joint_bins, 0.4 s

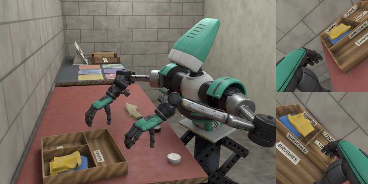R joints 100 50 -79 117 52 -79 66, 571 -125 126, 12 0 -99, 99 2 12, 86, tips 15 -3 125, 21 97 125, 4 97 125, -13 97 122, -28 98 105. L joints 88 72 -62 127 63 -67 43, 529 195 146, 16 -5 -99, -95 25 -17, 86, tips 15 3 125, 21 -98 126, 4 -97 126, -13 -98 122, -28 -97 106. Torso joints 158. Base. Camera 1017 1040 641, -47 -84 -28, -87 49 0

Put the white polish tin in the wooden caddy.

126 156 127 156 131 135 125 227 128 128 128 128 128 128 128 128 128 128 128 128 128 127 128 125 117 121 139 104 104 167 228 128 128 128 128 128 128 128 128 128 128 128 128 128 128 128 129 128 128 128
